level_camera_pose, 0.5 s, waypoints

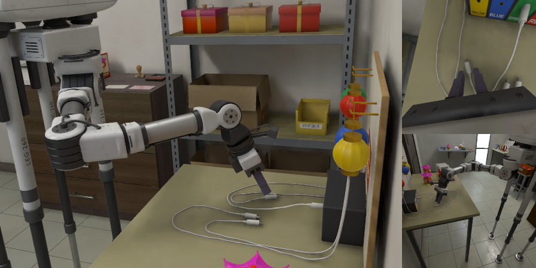R 135 500 970, 42 90 5, 11 0 -99, 22. Base. Camera 1341, -2 34 94, 100 5 0
R534625492542590505511500401022 B500500500

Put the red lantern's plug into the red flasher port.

R536632494542590506512500401022
